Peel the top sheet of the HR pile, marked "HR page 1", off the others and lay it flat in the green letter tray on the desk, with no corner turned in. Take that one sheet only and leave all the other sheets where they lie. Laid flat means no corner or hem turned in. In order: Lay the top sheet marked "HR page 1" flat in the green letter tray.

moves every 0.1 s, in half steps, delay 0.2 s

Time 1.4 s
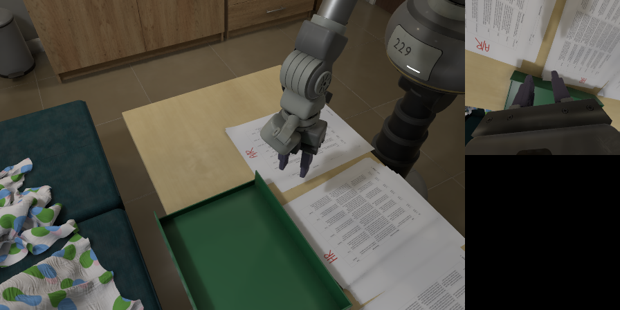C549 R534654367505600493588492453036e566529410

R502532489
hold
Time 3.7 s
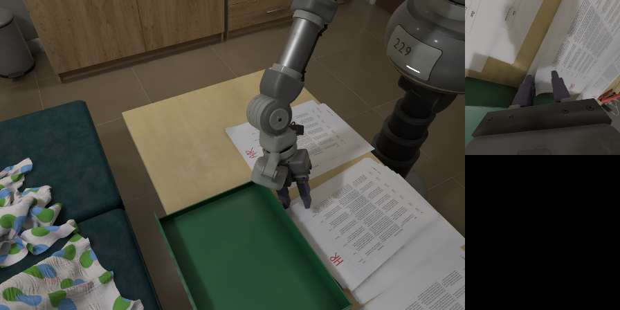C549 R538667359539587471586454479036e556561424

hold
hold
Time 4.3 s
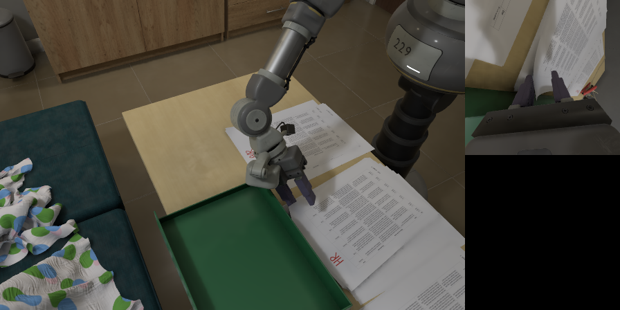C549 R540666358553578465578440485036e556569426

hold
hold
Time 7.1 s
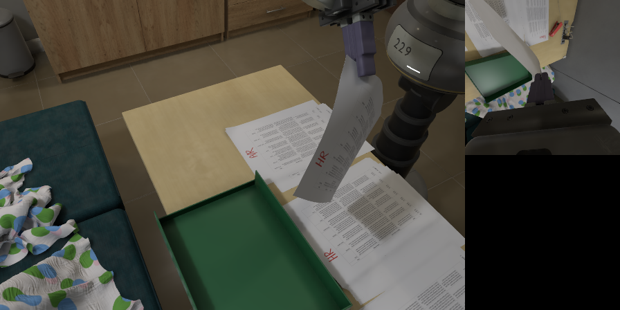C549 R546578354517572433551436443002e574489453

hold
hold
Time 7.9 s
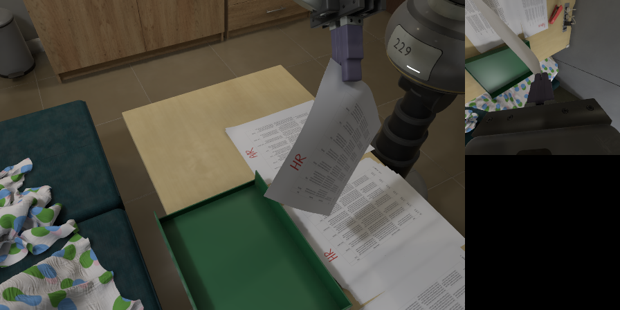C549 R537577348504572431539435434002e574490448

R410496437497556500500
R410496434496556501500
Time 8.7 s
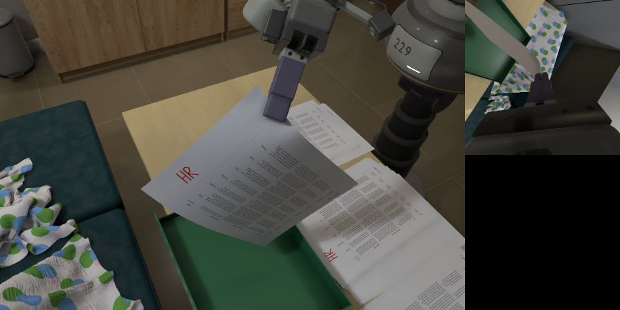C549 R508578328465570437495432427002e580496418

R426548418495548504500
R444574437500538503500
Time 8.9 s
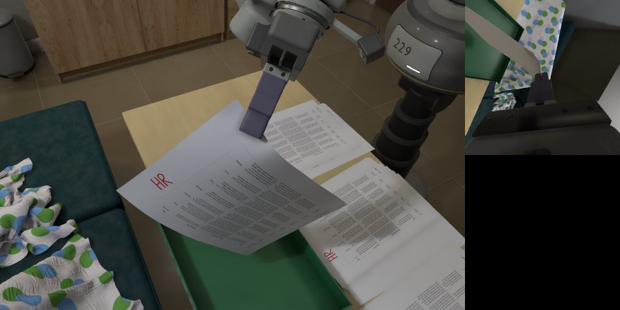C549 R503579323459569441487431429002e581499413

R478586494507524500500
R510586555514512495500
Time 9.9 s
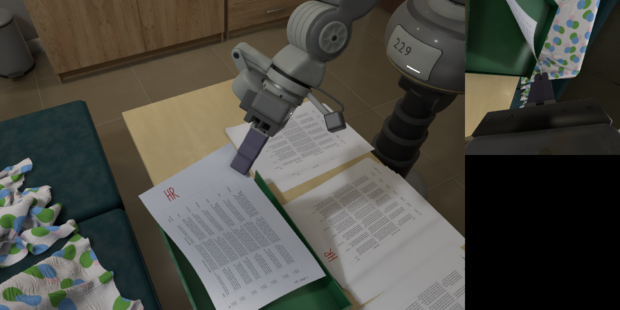C549 R503617340456582463468447422002e581514400

R527646547507496493500
R528642546506494491500
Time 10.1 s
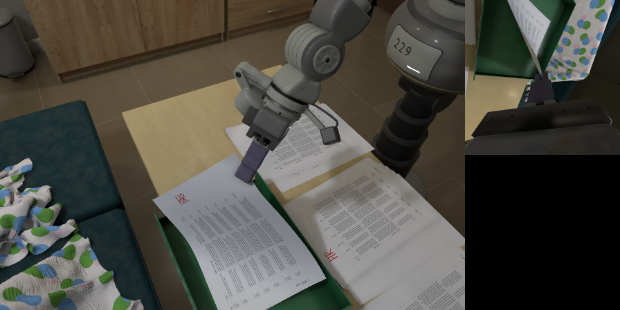C549 R505629344459584465467450420002e578520400

R529632543507494490500
R528622542506494488500
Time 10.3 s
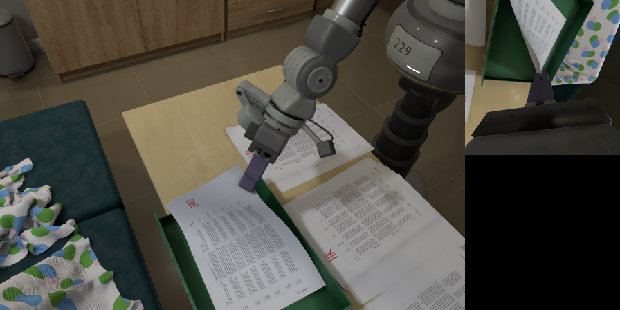C549 R507637347460585465467452419002e575523401

R525604538506494488500
R521586536507496490500
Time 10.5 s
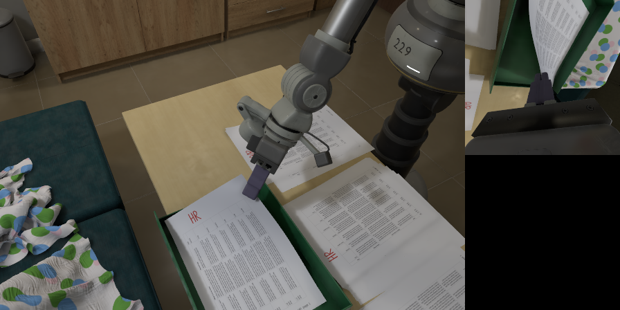C549 R510650351464587467467455417002e570532404

R516554525
R509528513504498495500
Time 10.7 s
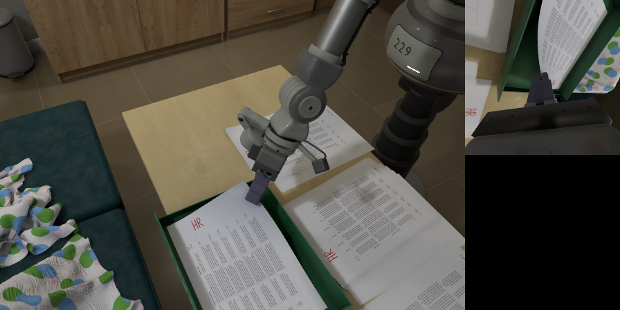C549 R511657353466588467467456416002e568535405

hold
hold
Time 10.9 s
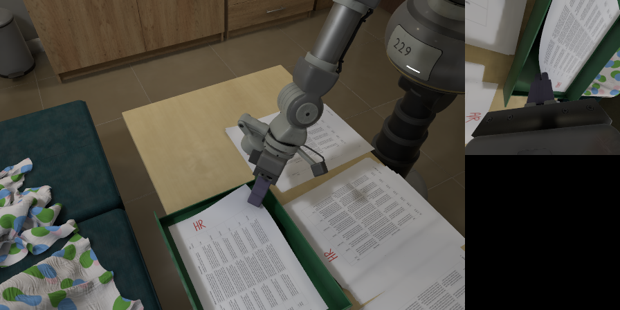C549 R512661355468589468467458415002e567539405

hold
hold
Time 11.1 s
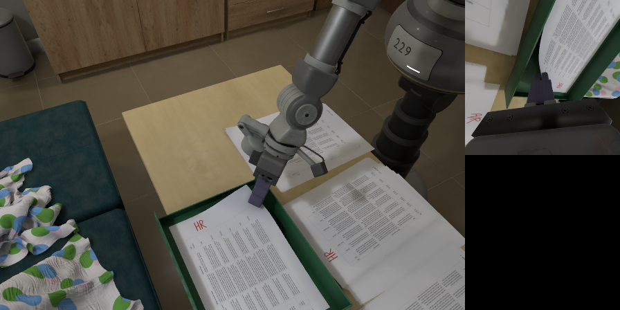C549 R512662355469590469467459415002e567539405

R500498500500500500515
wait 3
R501500502
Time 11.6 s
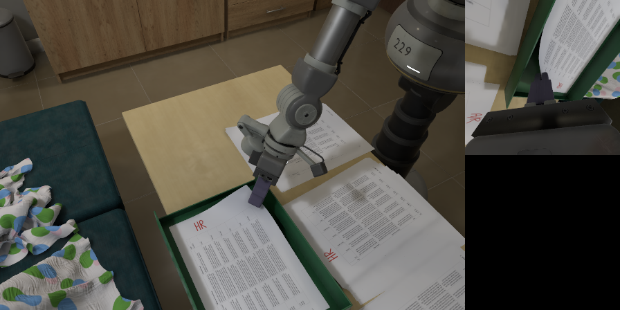C549 R512662355469590469467459415002e567539405

hold
R501488502
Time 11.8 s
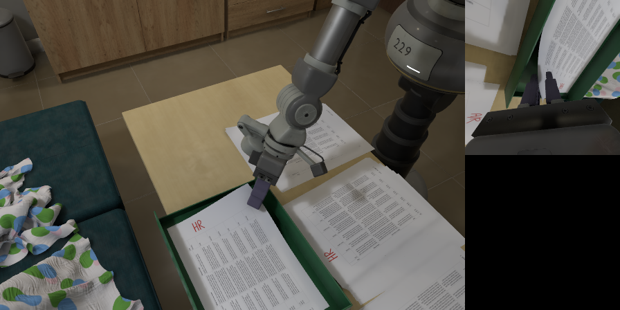C549 R512662355469590469467459415017e567539405

R500464503498502504500
R502436506495502506514
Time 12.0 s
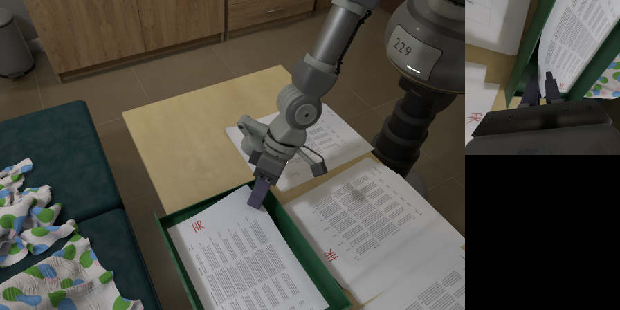C549 R512662355470590469467459415017e567539405

R504414512488504511500
R508402524483504515530
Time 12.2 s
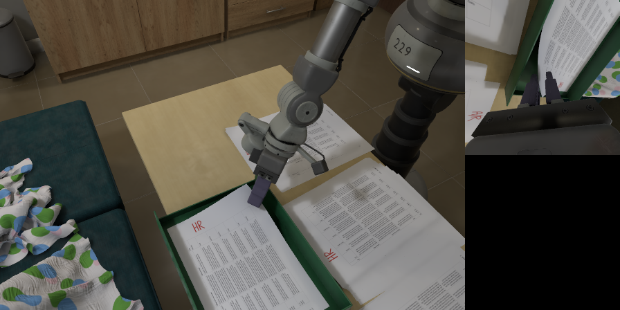C549 R512658356468589468467458416031e567535406

R511394536476504518500
R513390545471504521528
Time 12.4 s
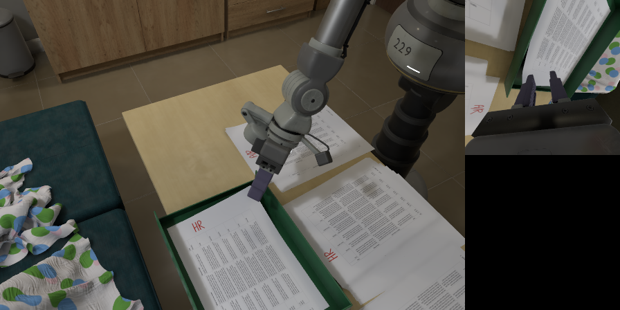C549 R513652357466588466467455417041e566532408

R518386551468504521500
R520388555467504519514
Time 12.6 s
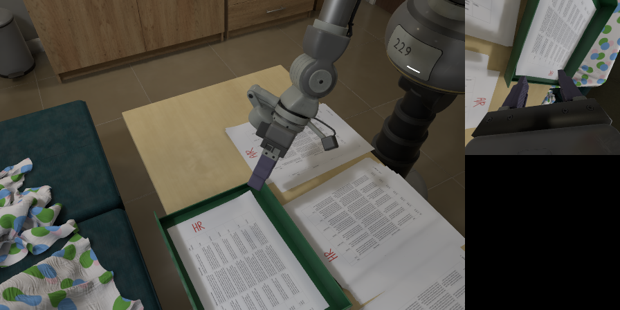C549 R514642361459582460469446421080e562522421

R522394558468504518500
R519416550473502514500
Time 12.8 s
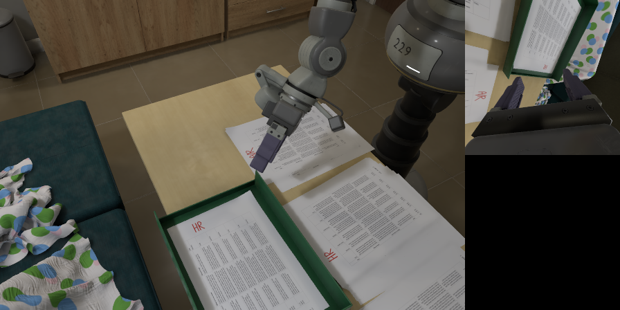C549 R515633365454576454472438427094e560517434

R512446533481502508500
hold
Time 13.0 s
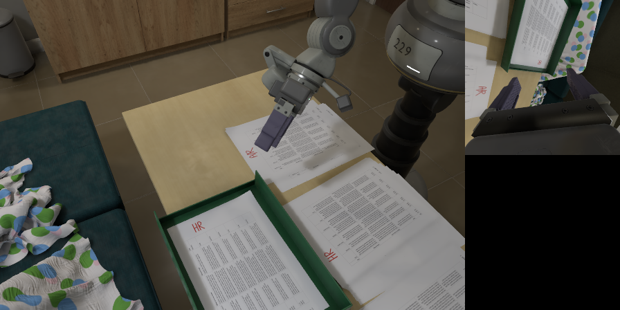C549 R517627368451571450473433431094e559515439

hold
R500498500
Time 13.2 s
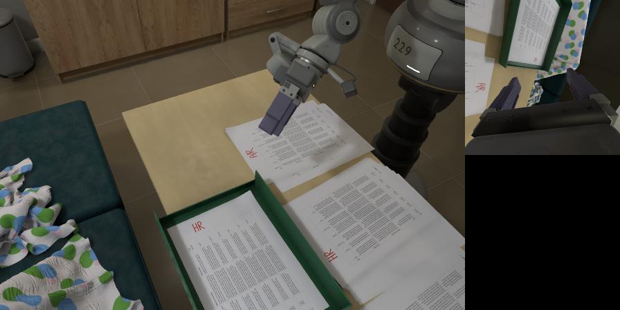C549 R518623371449568447475429434094e558513447

hold
hold
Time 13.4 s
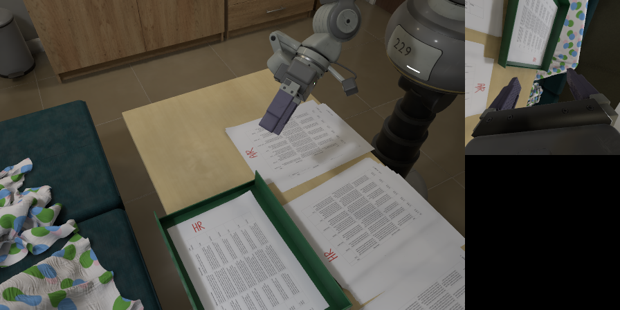C549 R518623371449567446475428435094e558513449

hold
hold
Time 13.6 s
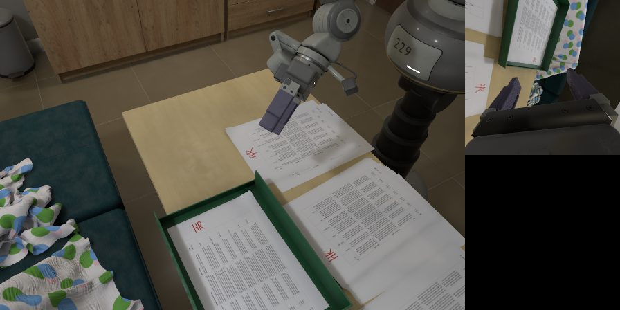C549 R518623371449567446475428435094e558513449

hold
hold
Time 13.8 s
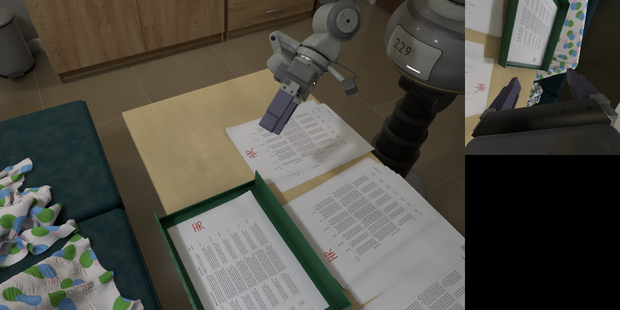C549 R518623371449567446475428435094e558513449

hold
hold
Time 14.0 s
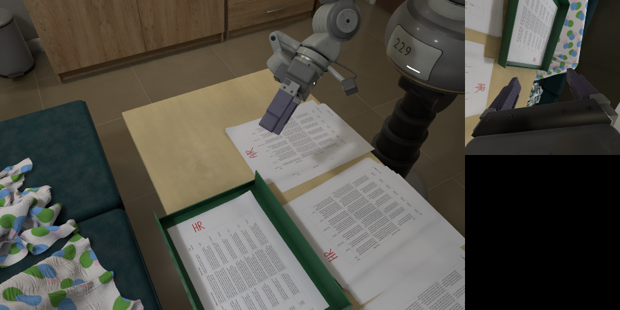C549 R518623371449567446475428435094e558513449

hold
hold
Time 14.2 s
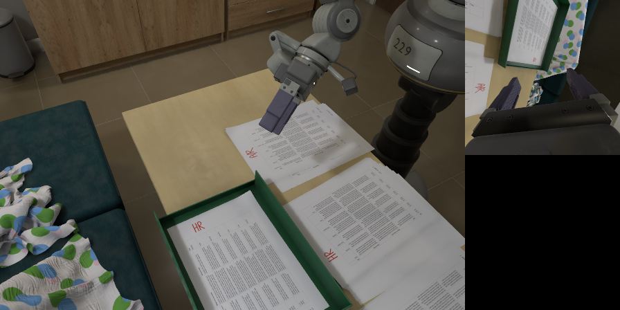C549 R518623371449567446474428435094e558513449

done
